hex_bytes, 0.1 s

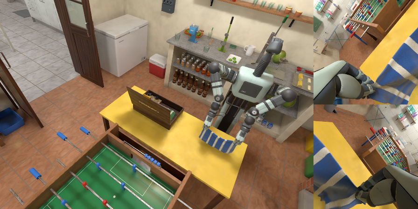R 491 1090 834, 0 100 1, -51 1 -86, 0, tips 13 31 105, 16 42 105, 4 42 106, -11 39 103. L 690 1089 718, 1 100 0, 53 0 85, 0, tips 12 -35 105, 17 -44 106, 2 -44 105, -11 -38 102. Base. Camera 1281, 6 71 70, 100 -8 0

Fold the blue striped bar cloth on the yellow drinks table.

800800800800800800FFF800800800800800800800800800800800800800800800800800800FFF800800800800800800800800800800800800800800800
